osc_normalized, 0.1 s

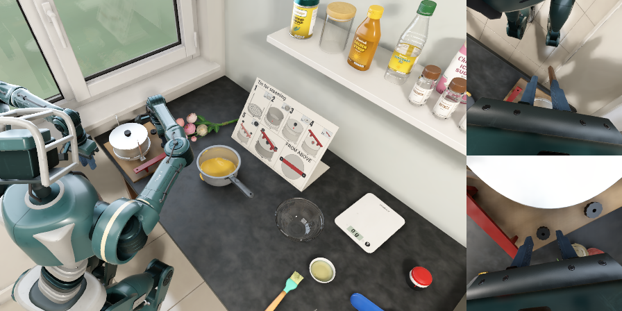R 568 -10 49, -1 1 -100, 72 69 0, 46. L 252 92 186, 1 0 -100, 3 100 0, 27. Base. Camera -265 -668 1091, 62 24 -75, 37 -93 1

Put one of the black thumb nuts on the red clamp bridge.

[-0.002, 0.004, -0.030, 0.000, 0.000, 0.000, 0.16, 0.000, 0.000, 0.000, 0.000, 0.000, 0.000, 0.50, 0.000, 0.000, 0.000]
